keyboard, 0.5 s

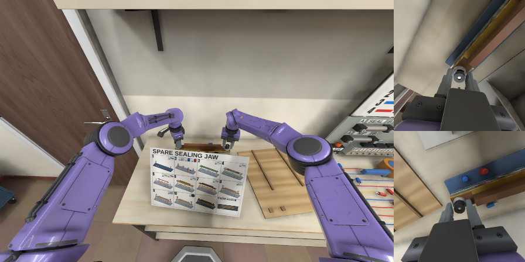R 184 605 508, 0 100 0, -97 0 22, 33. L -116 604 521, -1 100 -1, 44 0 -90, 33. Base. Camera 707, 0 69 72, 100 0 0

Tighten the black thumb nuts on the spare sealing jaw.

R> a1 q58 L> s1 q58
